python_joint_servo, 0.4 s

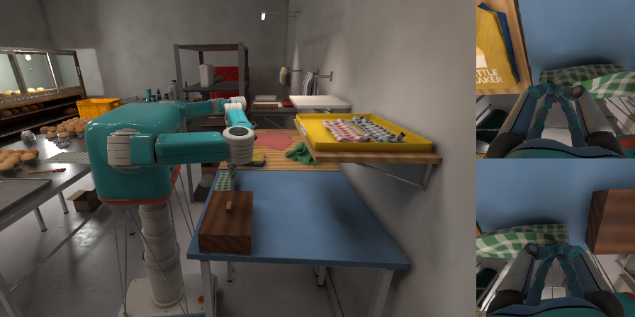R joints 90 18 -64 97 -91 99 61, 363 33 163, 0 0 -100, -82 -57 0, 0, tips 0 -4 119, 5 0 123, 0 9 124, -8 0 124. L joints 72 57 -53 119 -87 101 20, 392 205 164, -1 0 -100, 56 -83 0, 1, tips 0 7 123, 9 0 123, 0 -7 123, -11 0 123. Torso joints 405. Base. Camera 316 -936 567, 6 92 -38, 100 -7 -2
right.servo_j([1.565, 0.313, -1.117, 1.687, -1.592, 1.729, 1.063])
right.gripper.move(0.000)
right.move_thumb(0.000, -0.004, 0.119)
right.move_index(0.005, 0.000, 0.123)
right.move_middle(0.000, 0.009, 0.124)
right.move_ring(-0.008, 0.000, 0.124)
left.servo_j([1.264, 1.002, -0.934, 2.079, -1.524, 1.763, 0.348])
left.gripper.move(0.001)
left.move_thumb(0.000, 0.007, 0.123)
left.move_index(0.009, 0.000, 0.123)
left.move_middle(0.000, -0.007, 0.123)
left.move_ring(-0.011, 0.000, 0.123)
torso.move(0.405)
base.move(0.000, 0.000, 0.000)

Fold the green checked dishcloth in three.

right.servo_j([1.563, 0.310, -1.120, 1.696, -1.594, 1.727, 1.073])
right.move_thumb(0.000, 0.017, 0.102)
right.move_index(-0.032, 0.000, 0.084)
right.move_middle(0.000, -0.032, 0.082)
right.move_ring(0.033, 0.000, 0.081)
left.servo_j([1.239, 0.998, -0.948, 2.090, -1.554, 1.745, 0.350])
left.gripper.move(0.000)
left.move_thumb(0.000, -0.022, 0.098)
left.move_index(-0.031, 0.000, 0.083)
left.move_middle(0.000, 0.032, 0.083)
left.move_ring(0.030, 0.000, 0.084)
